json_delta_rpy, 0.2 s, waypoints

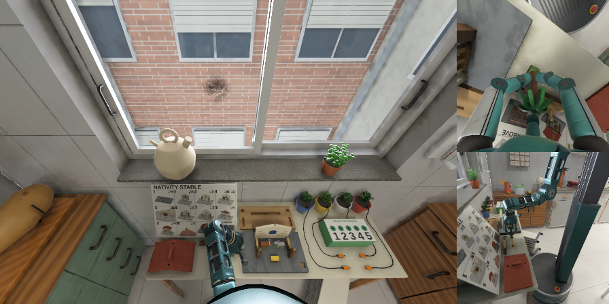R 362 137 52, 0 0 -100, -45 90 0, 11, tips 0 -13 153, 12 7 154, -13 8 153. Base. Head 25 43. Camera 105 35 949, 66 31 -68, 42 -91 0

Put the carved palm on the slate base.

{"arm": {"position": {"x": -0.1, "y": -0.2, "z": -0.2}, "grip": 0.00, "thumb": {"thumb_x": 0.0, "thumb_y": 5.0, "thumb_z": -3.5}, "index": {"index_x": -8.0, "index_y": -4.5, "index_z": -5.0}, "middle": {"middle_x": 7.0, "middle_y": -4.5, "middle_z": -5.0}}}
